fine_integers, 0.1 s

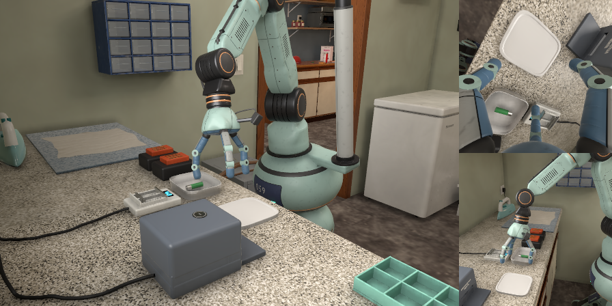R 407 251 93, 12 31 -94, 98 8 16, 121, tips 0 -69 147, 59 34 147, -59 35 148. Camera 883 924 399, -56 -77 -30, -81 59 0
40704,25072,9297,-19969,-22160,-4846,12122,0,-6896,14706,5913,3392,14737,-5936,3460,14750

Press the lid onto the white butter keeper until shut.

39952,27205,8780,-18250,-24336,-3073,14108,0,-7907,14650,6993,4005,14631,-7006,4064,14643
